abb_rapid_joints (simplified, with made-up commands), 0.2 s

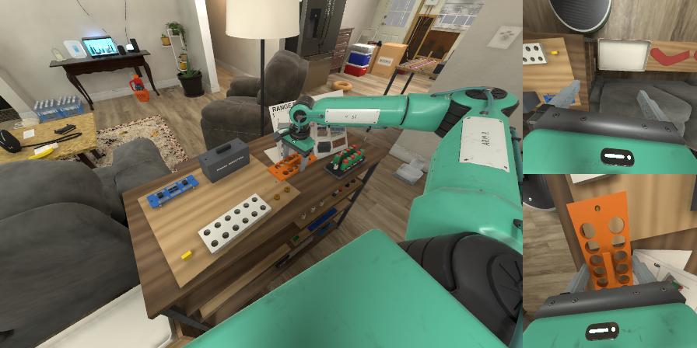R joints 109 67 -116 109 -86 79 -62, 534 -393 137, 0 1 -100, 98 20 0, 77. L joints 151 69 -123 123 120 -100 50, 404 349 366, 0 0 -100, 0 100 0, 110. Torso joints 625. Base. Head -28 45. Camera 126 -38 599, 63 -33 -71, -46 -89 0
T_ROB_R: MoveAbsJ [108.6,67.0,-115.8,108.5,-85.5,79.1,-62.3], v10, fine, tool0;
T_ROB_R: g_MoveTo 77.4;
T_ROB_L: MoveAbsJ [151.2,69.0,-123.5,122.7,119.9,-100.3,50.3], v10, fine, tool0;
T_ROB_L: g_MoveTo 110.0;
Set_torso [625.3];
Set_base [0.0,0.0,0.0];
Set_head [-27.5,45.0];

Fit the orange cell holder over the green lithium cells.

T_ROB_R: MoveAbsJ [110.7,71.7,-115.7,105.8,-85.4,82.5,-68.7], v300, fine, tool0;
T_ROB_R: g_MoveTo 65.8;
Set_head [-27.4,45.0];
